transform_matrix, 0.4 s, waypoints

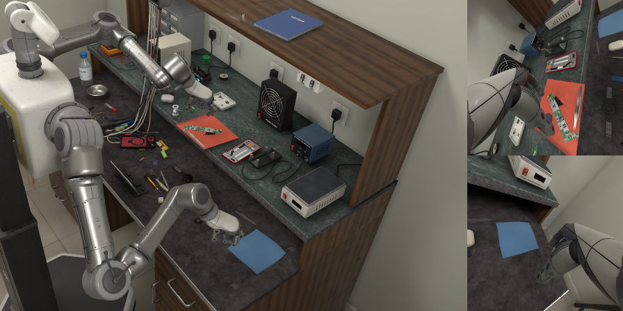R 388 -520 134, 0 0 -100, 69 -72 0, 8, tips 17 33 122, 19 68 124, 7 47 80, -11 44 71. L 640 -53 271, 10 19 -98, -70 71 7, 28, tips 15 -20 122, 17 -82 123, 7 -47 80, -11 -44 71. Base. Camera -344 -1241 1341, 55 55 -63, 75 -65 9
right matrix: 0.720 0.694 0.001 0.388 0.694 -0.720 0.001 -0.520 0.001 0.000 -1.000 0.134; gripper: 0.008; thumb: 0.017 0.033 0.122; index: 0.019 0.068 0.124; middle: 0.007 0.047 0.080; ring: -0.011 0.044 0.071
left matrix: -0.709 -0.698 0.102 0.640 -0.675 0.713 0.190 -0.053 -0.205 0.066 -0.977 0.271; gripper: 0.028; thumb: 0.015 -0.020 0.122; index: 0.017 -0.082 0.123; middle: 0.007 -0.047 0.080; ring: -0.011 -0.044 0.071
base: 0.000 0.000 0.000

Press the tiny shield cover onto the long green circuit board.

done
